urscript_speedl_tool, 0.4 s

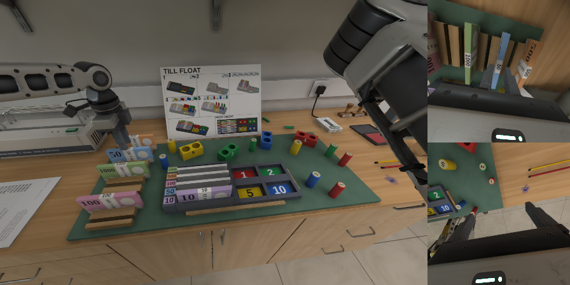R 477 213 323, 0 100 0, 99 0 13, 110. L -289 326 382, 0 100 0, -12 0 99, 23. Base. Camera 435, 0 65 76, 100 0 0

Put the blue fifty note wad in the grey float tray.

speedl(in_tool([0.000, 0.000, 0.000, 0.00, 0.00, 0.00]), a=5) # right
rq_move(0) # right
speedl(in_tool([0.001, 0.000, 0.037, 0.00, 0.00, 0.00]), a=5) # left
rq_move(201) # left
set_base([0.000, 0.000, 0.000])
